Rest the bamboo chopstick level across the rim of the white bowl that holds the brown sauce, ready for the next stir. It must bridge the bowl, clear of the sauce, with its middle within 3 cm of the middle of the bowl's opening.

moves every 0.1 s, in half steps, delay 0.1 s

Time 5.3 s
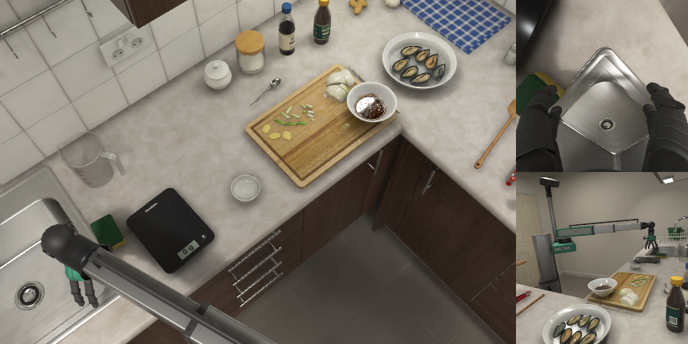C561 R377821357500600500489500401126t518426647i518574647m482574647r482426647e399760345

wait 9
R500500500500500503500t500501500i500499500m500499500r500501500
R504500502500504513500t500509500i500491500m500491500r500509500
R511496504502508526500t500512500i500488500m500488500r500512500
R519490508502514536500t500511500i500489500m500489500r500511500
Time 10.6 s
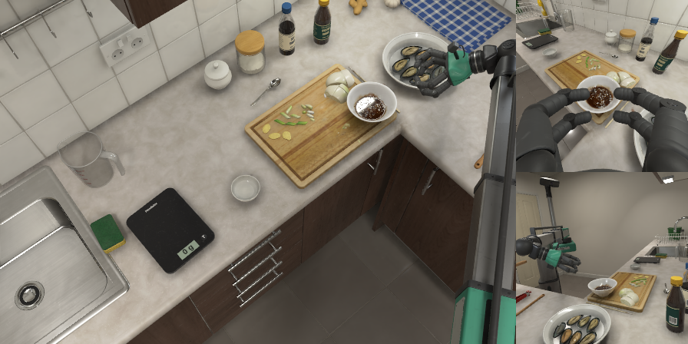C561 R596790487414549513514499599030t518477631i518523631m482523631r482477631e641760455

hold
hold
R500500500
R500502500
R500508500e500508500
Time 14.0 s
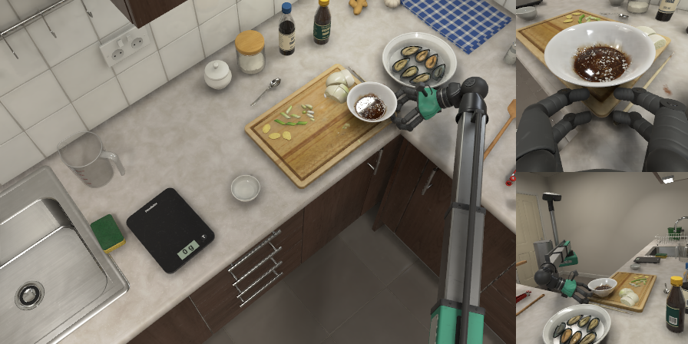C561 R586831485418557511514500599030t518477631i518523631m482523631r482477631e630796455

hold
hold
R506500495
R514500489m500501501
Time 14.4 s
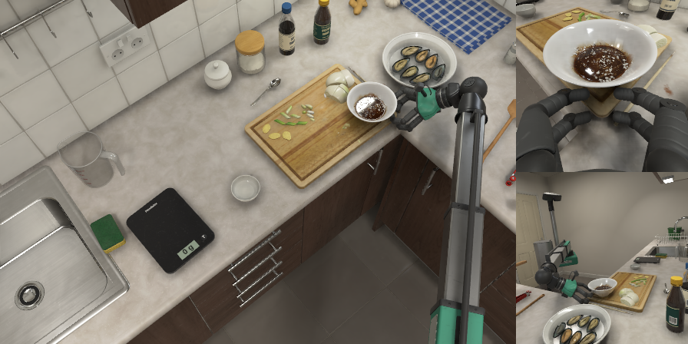C561 R586832485419558511514500599030t518477631i518523631m482523630r482477631e629796455

R522500483
R529498478
R530498477
R528498477
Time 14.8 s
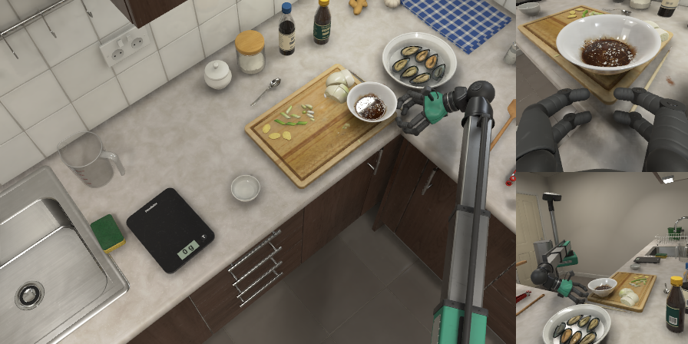C561 R591832481419558511514500599030t518477631i518523631m482523631r482477631e633796451

R521500482
R516500488
R508500494
hold
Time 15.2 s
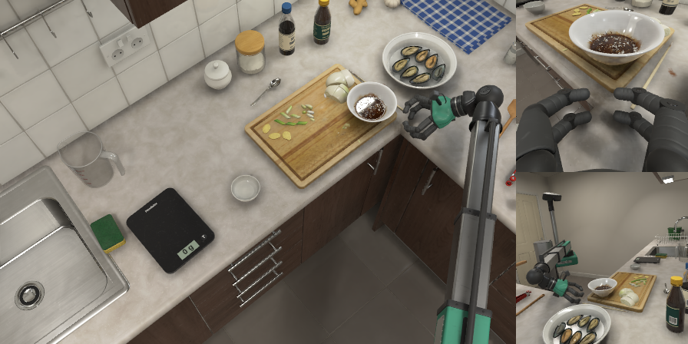C561 R595832477419558511514500599030t518477631i518523631m482523631r482477631e638796447

hold
R503498510500504500500t500504500i500496500m500495500r500504500
R505498524500508500500t500505500i500495500r500505500
R504500532500510500500i500495500m500495500r500505500
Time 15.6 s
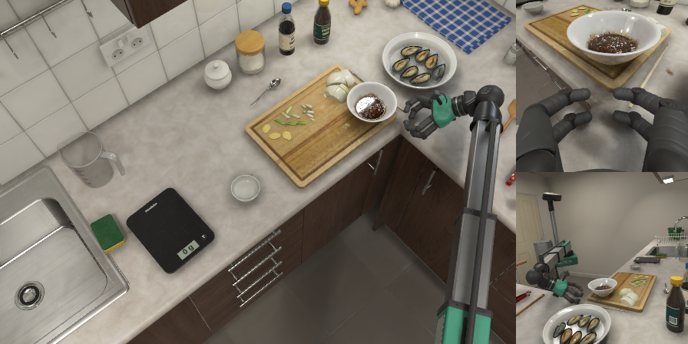C561 R596832478419558512515500599028t518478631i518522631m482522631r482478631e638796447

R500500537500514500500t500503500i500495500m500495500r500505500
R493502540499518498500t500502500
R483504538500518497500t500503500
R480502533500518497500t500500499i500497499m500496499r500503499
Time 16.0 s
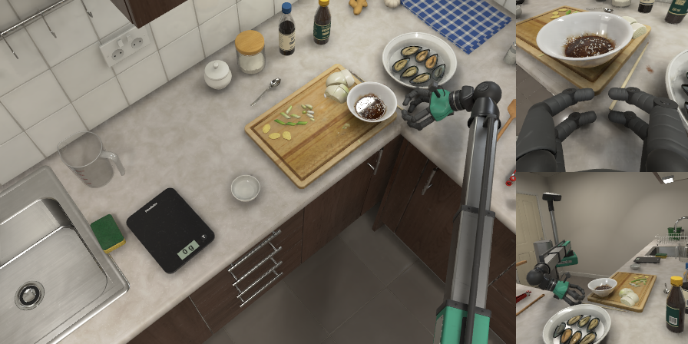C561 R595832488422558522527501596016t518483631i518516631m482516631r482484631e637796450

R480502527499518498500t500504497i500491496m500491496r500509496
R486502521500518500500t500501499i500498499m500498499r500502499
R495500514502520499500t500500501i500502501m500503501r500498501
R506500511500522500500r500495502
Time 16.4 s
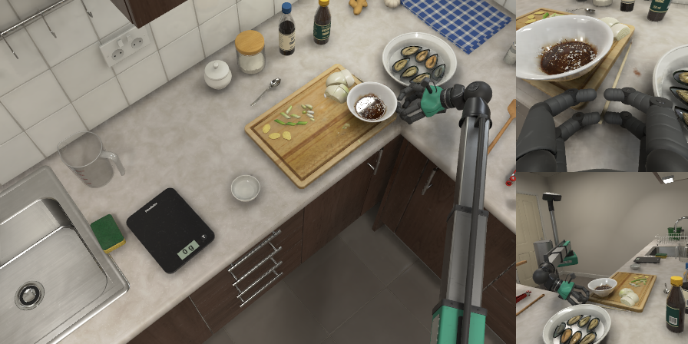C561 R592833494426559532540500592009t518486629i518511629m482511629r482489629e632796451

R511500512500524500500
R514500512500524500500
R512500509500524500500
R504500505500520500500
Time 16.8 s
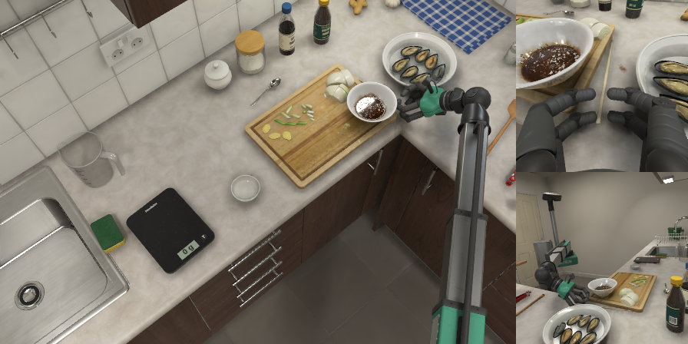C561 R594832496432559543554500584013t518485631i518514630m482515631r482485630e630796446

R494500499500514500500
R496500498502508499500
hold
R500500500500500500500
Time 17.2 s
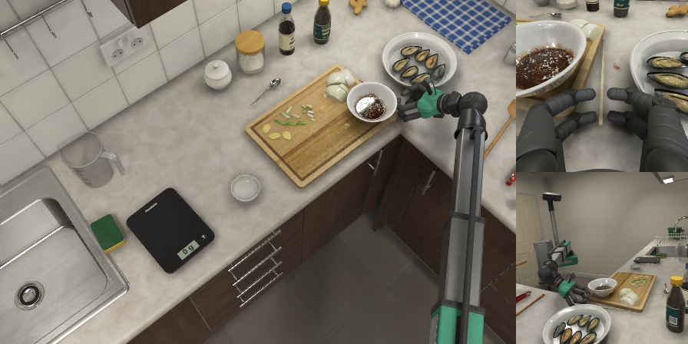C561 R594832497437559551563500577014t518485631i518515630m482515631r482485630e627796441

hold
Rt500505500i500496500m500496500r500504500
Rt500506500i500495500m500495500r500505500
Rm500495500
Rt500504500i500495500m500495500r500505500
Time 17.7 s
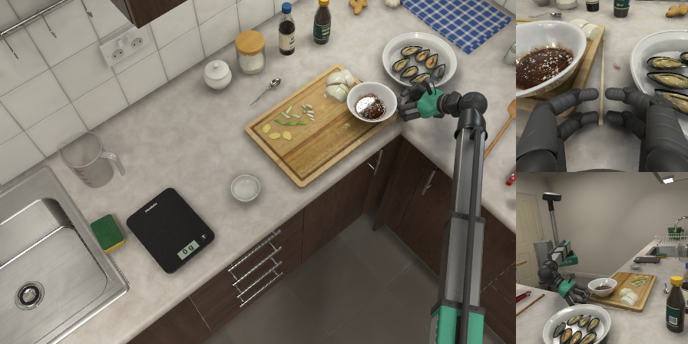C561 R594833497437559551563500578005t518490631i518511630m482511631r482488630e627796441

Rt500503500i500495500m500495500r500505500
Rt500503500i500495500m500495500r500505500
Ri500499500m500499500r500501500
R503500498500502500500t500502498i500495497m500494496r500506496
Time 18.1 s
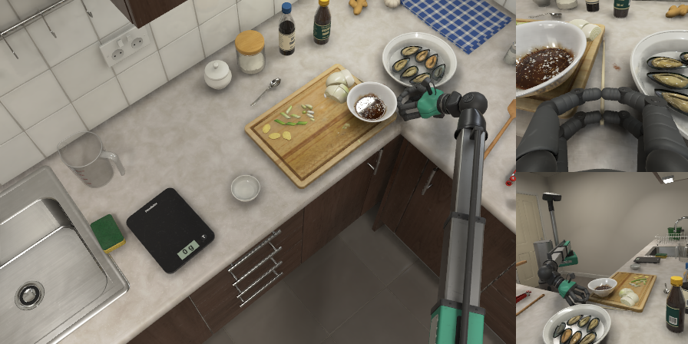C561 R594832497437559551563500578000t518493631i518507631m482508632r482491631e627796441

R508498494501506502500t500503496i500494495m500492494r500508494
R514496489501508502500t500500498i500498498m500496497r500503497
R518494487501510502500r500503498
R516496488501508502500
